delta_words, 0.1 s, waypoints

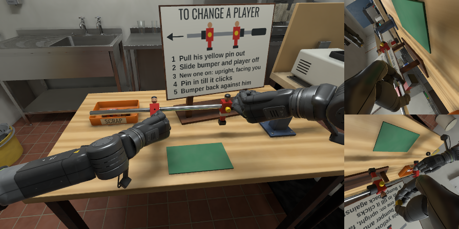R 199 230 400, -10 8 99, -81 57 -13, 6, tips 14 35 124, 24 56 126, 6 55 125, -10 43 56, -22 42 51. L -55 333 427, -13 21 97, -99 -3 -12, 14, tips 15 -26 124, 16 -65 126, 7 -45 63, -10 -42 56, -22 -41 51. Camera 436, 0 59 81, 100 0 0

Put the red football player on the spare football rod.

R right 1 tipaway 0 close 6t504521491i496483492m500493497r500500500l500500500 L up 11 near 44 tipaway 0 open 14t500511500i500488500m500500505r500501504l500500502
